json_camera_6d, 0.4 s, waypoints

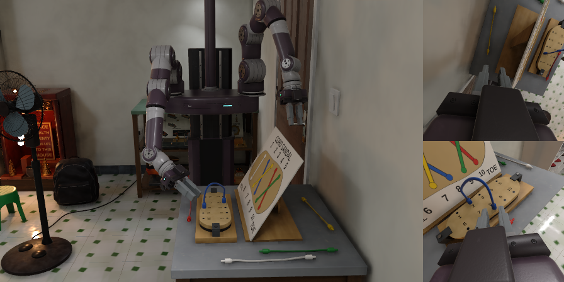R -60 189 1345, 72 60 -35, -58 22 -79, 24. L 320 -72 1456, 6 99 -10, -98 5 -17, 24. Base. Camera 1433, -1 -96 -27
{"right": {"position": [-0.060, 0.189, 1.345], "rotation": [0.396, -0.765, -0.509, -0.576, 0.225, -0.786], "gripper": 0.024}, "left": {"position": [0.320, -0.072, 1.456], "rotation": [0.161, -0.113, -0.981, -0.985, 0.045, -0.167], "gripper": 0.024}, "base": [0.000, 0.000, 0.000]}

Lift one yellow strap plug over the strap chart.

{"right": {"position": [-0.060, 0.189, 1.345], "rotation": [0.395, -0.765, -0.509, -0.576, 0.225, -0.786], "gripper": 0.024}, "left": {"position": [0.354, 0.077, 1.447], "rotation": [0.161, -0.113, -0.980, -0.984, 0.059, -0.168], "gripper": 0.024}, "base": [0.000, 0.000, 0.000]}
